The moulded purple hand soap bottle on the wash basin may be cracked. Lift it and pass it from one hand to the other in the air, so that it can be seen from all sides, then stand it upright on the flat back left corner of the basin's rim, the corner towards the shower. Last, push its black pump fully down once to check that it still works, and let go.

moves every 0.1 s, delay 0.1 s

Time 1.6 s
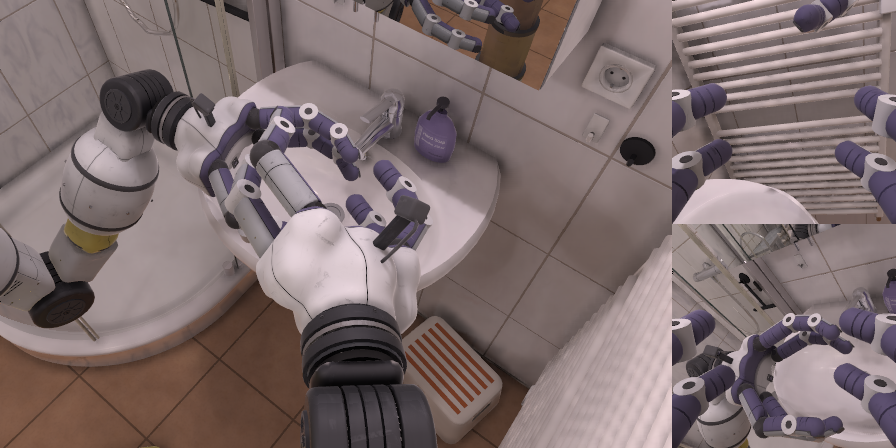C557 R504629355491529595584554491110t529426734i529561734m471561734r471439734e498700204 L500665370587507451451520415113t529575735i529437735m471437735r471564735e367755376

R524513543498511495500t500512500i500488500m500488500r500512500e498492525 L494511504499498504500t500490500i500505500m500505500r500495500
R525515542499511494500t500512500i500488500m500488500r500512500e495497523 L494512503498497505500t500489500i500505500m500505500r500495500
R525517542501510494500t500512500i500488500m500488500r500512500 L494513502498497505500t500488500
R525519541503509493500t500512500i500489500m500489500r500511500 L494513503498497504500t500500499i500502500m500502500
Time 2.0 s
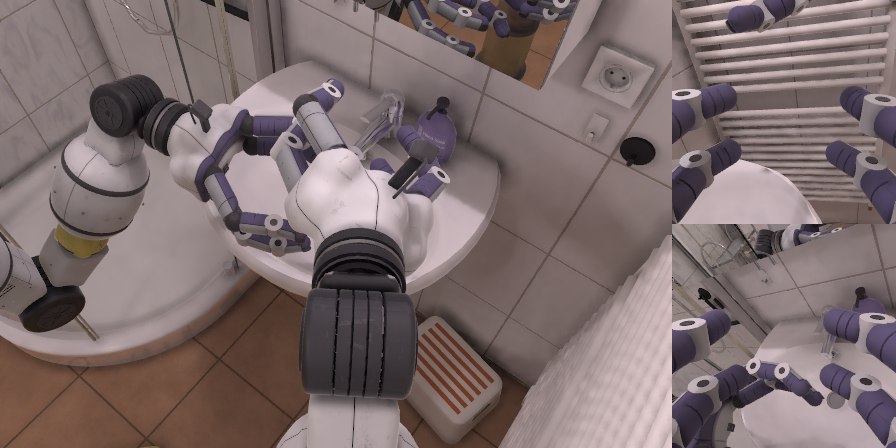C557 R515635374506533594585548478080t529441734i529547735m471547735r471453735e498695215 L498671372589511455454514412091t529561735i529445735m471445735r471555735e363756374

R525521540505508492500t500512500i500495500m500495500r500505500 L494513504497498504500t500494499i500512498m500512498r500488498
R526523539506507491500t500512500i500496500m500496500r500504500 L495513504497498504500t500495500i500501500m500501500r500499500
R525524537508507489500t500511500e480521514 L496513504498497504500t500491499i500509498m500509498r500492498
R525525535509507487500t500504499i500490498m500490498r500510498e477525513 L496513503498497504500t500498501i500495501m500495501r500505501
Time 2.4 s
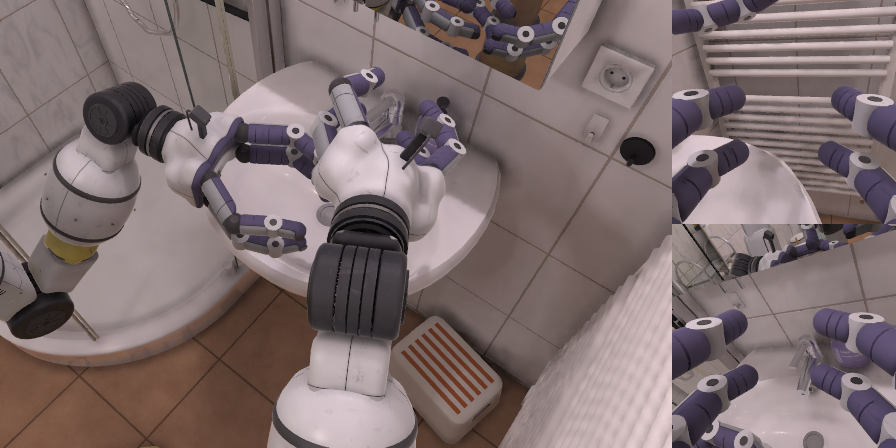C557 R526644392517526595588540473057t529457734i529539734m471539734r471461734e494697223 L495677374590514458457508410077t529554734i529451734m471451734r471549734e358757371

R524527535508506485500t500504500i500499500m500499500r500501500e479521513 L496511503498498504500
R524530536505505484500t500506499i500492498m500492498r500508498 L497510504498498504500t500501500
R525531535501503485500t500502501i500504501m500504501r500496501 L498509504499498504500
R525531533498501488500i500504501m500504501r500496501 L499507503499498503500
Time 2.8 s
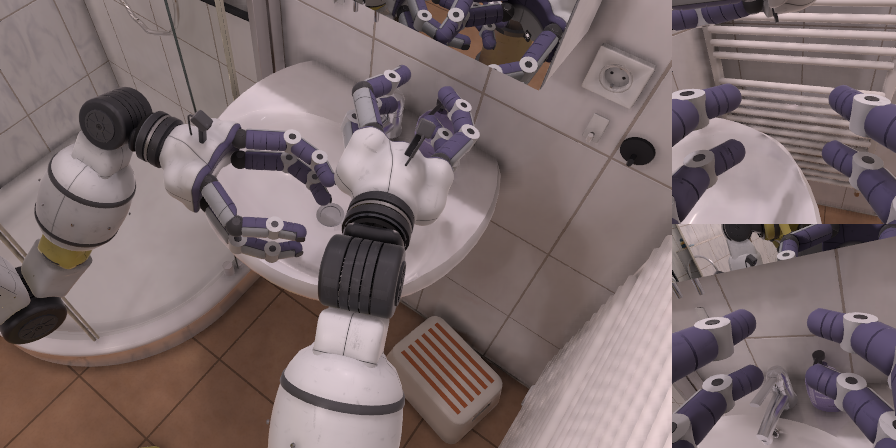C557 R536655408527514595593523471043t529464734i529532733m471532733r471468733e488702228 L494682375590518461460502408080t529553735i529448735m471448735r471552735e354757369

R525530531496500489500 L500506503499499503500
R523531530496499489500 L500506503499499503500
R520526524497498490500 L500504503500499502500
R516519515498499493500 L500503502500499501500e502500498
